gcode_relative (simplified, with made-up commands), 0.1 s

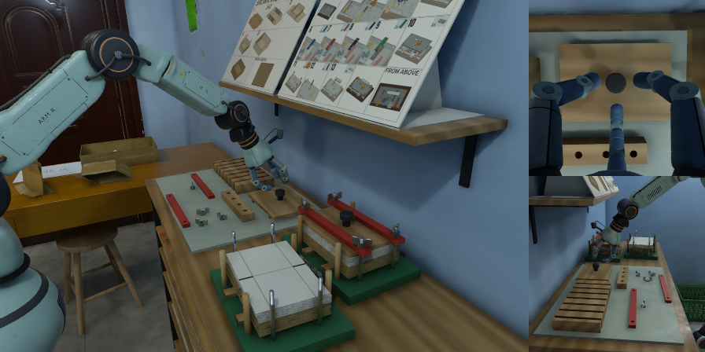R 689 -90 97, 48 -18 -86, -70 -67 -25, 44, tips 0 -30 147, 26 15 146, -26 15 146. Base. Camera -61 -865 513, 63 69 -35, 73 -68 -4

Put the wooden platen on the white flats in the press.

G91 G1 X0.9 Y-0.2 Z-7.2 A0.8 B1.6 C0.0 S44.0
